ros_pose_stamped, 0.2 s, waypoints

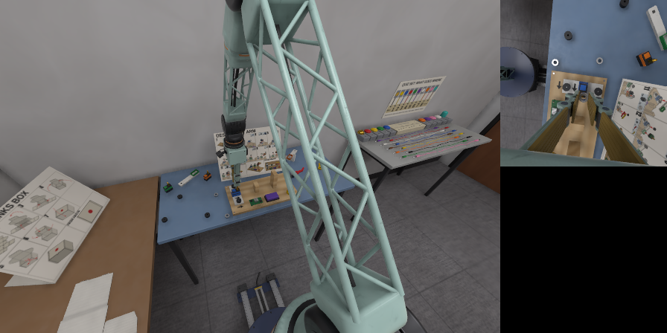R 722 46 133, 1 2 -100, 100 1 1, 22. Base. Camera 60 184 826, 71 -23 -66, -31 -95 0
pose: {position: {x: 0.7223, y: 0.0458, z: 0.1328}, orientation: {x: -0.704, y: -0.710, z: -0.008, w: 0.003}}
gripper: {position: 0.0222}
base: {forward: 0.0000, left: 0.0000, turn_left: 0.000}

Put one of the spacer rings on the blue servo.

pose: {position: {x: 0.7198, y: 0.0413, z: 0.1248}, orientation: {x: -0.705, y: -0.709, z: -0.001, w: 0.001}}
gripper: {position: 0.0000}
base: {forward: 0.0001, left: -0.0001, turn_left: 0.000}
